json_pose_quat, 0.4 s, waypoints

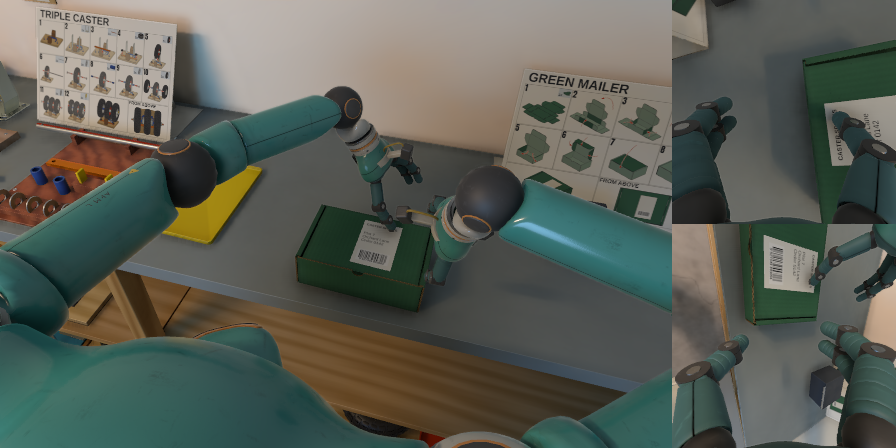R 455 -173 1037, 49 17 -85, 86 7 51, 79, tips 0 -49 146, 12 48 147, -12 48 147. L 636 -98 967, 11 -53 -84, -96 17 -23, 110, tips 0 64 145, 12 -64 146, -12 -63 147. Base. Camera -73 -149 1551, 71 19 -68, 27 -96 2
{"right": {"position": [0.455, -0.173, 1.037], "rotation": [0.133, 0.641, 0.718, 0.236], "gripper": 0.079, "thumb": [0.000, -0.049, 0.146], "index": [0.012, 0.048, 0.147], "middle": [-0.012, 0.048, 0.147]}, "left": {"position": [0.636, -0.098, 0.967], "rotation": [0.127, 0.595, -0.753, 0.252], "gripper": 0.110, "thumb": [0.000, 0.064, 0.145], "index": [0.012, -0.064, 0.146], "middle": [-0.012, -0.063, 0.147]}, "base": [0.000, 0.000, 0.000]}

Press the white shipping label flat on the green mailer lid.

{"right": {"position": [0.455, -0.172, 1.036], "gripper": 0.080}, "left": {"position": [0.636, -0.062, 0.975], "rotation": [0.124, 0.594, -0.753, 0.254], "middle": [-0.012, -0.063, 0.146]}}
